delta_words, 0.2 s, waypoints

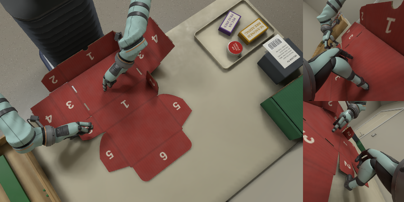R -225 948 169, 42 91 -1, 87 -39 30, 29, tips 12 11 91, 13 68 91, 5 37 62. L -131 955 361, -1 100 -1, 70 2 71, 60, tips 14 11 103, 13 -85 105, 5 -37 62. Base. Camera 966, 1 96 29, 100 -1 0

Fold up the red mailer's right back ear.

R right 5 up 14 away 3 tipaway 1 tipright 4 close 3t502503498i500500500m500500501 L right 1 down 10 away 1 tipaway 1 tipright 1 close 15t500490503i501511502m500500500 B500500500
